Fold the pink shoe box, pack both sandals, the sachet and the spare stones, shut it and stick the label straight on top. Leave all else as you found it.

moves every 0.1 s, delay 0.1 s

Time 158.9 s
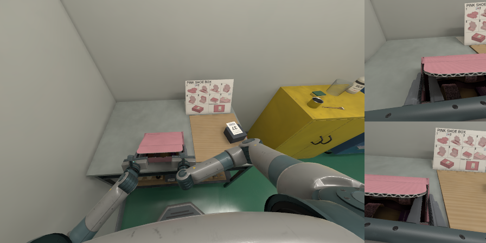C550 R502680348495547588600508501016e584629313 L438680344495547588599492510016e395646213 E492550

R501496493 L501496493
R501489480 L502489480
R502483469e501513485 L503483469
R502480464e503518477 L503480464
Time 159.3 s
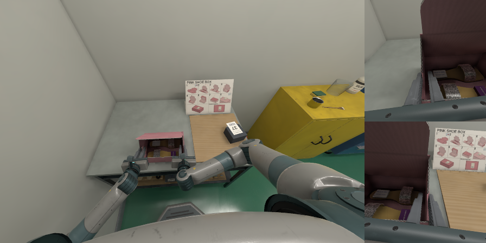C550 R502679344495547588600508501016e584631311 L438679341495547588599492509016e394645209 E492550

R502483469e504518476 L502483469
R502489481e502513483 L501489481
R501495491e501506491
hold
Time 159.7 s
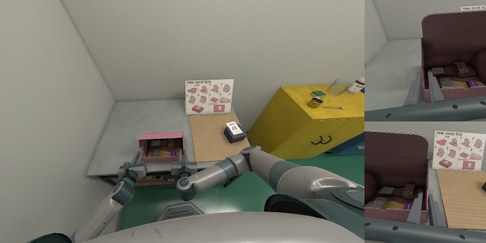C550 R503674336495547588600508501016e585635307 L438674333495547588599492509016e392643205 E492550

hold
hold
L501499498
hold
